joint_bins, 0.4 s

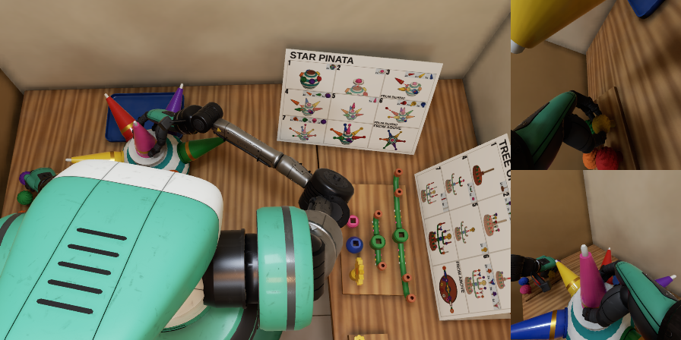R joints 41 24 -63 92 -110 44 -155, 409 119 214, -38 54 -75, 82 58 0, 48, tips 16 13 124, 24 75 125, 6 77 125, -10 42 56, -22 42 50. L joints -10 54 -27 105 -6 -74 62, 333 431 59, -20 43 -88, -90 -43 0, 28, tips 15 -25 124, 24 -68 126, 6 -67 125, -10 -43 56, -22 -42 51. Torso joints 396. Base. Camera -131 -160 1312, 38 0 -92, -2 -100 0

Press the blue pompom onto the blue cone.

128 128 128 128 128 128 128 86 128 128 128 128 129 128 128 128 128 128 129 127 128 128 128 123 142 144 149 152 117 122 34 128 125 127 127 131 126 128 129 128 128 128 128 128 128 128 128 128 128 128
